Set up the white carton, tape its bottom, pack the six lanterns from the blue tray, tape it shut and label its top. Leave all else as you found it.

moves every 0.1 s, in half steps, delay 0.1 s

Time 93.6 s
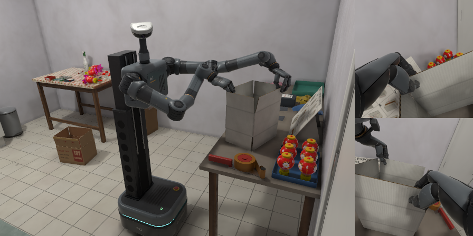C524 R574628627552585509554476419000t517538623i524552624m506552625r487553621e492630572 L645625620496595469427518566000t517469622i523454623m506453623r487452621e550603685

hold
L500500500500500502500
hold
R500500500502502500500 L500500498500500500500
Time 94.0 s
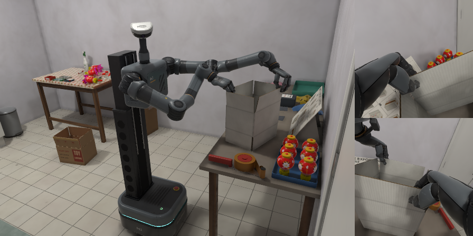C524 R574628627552585509554476419000t517538623i524552624m506552625r487553621e492630572 L645625621494595470427517567000t517469622i523454623m506453623r487453621e550602685

hold
hold
R500498500500500500500t503514495i499493497m500493496r500496498 L502502502497498496500t501488497i499510495m500503498r500502499
Rt500501500i500499500m500499500r500499500e503490494 L503506504495498495500t500499500i500501500m500501500r500501500
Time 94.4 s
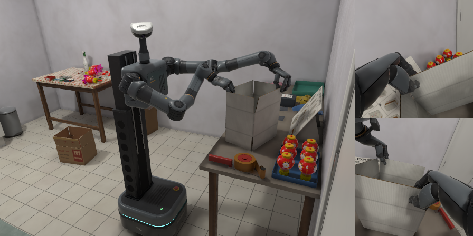C524 R574628627552585509554476419000t517537623i524552624m506552625r487553621e492630572 L645625620495595469427518566000t517469623i523454623m506453623r487453621e550603685

Rt500499500i500501500m500501500r500501500 L503510506t500501500i500499500m500499500r500499500
R500498500t500499500i500501500m500501500r500502500 Lt500501500i500499500m500498500r500498500
Rt501499499i500502499m500502499r500502500 Lt500501499i500497500r500497500
Rt501498500i500503500m500503500r500503500 L502506500t500501499i500499499m500497500r500497500
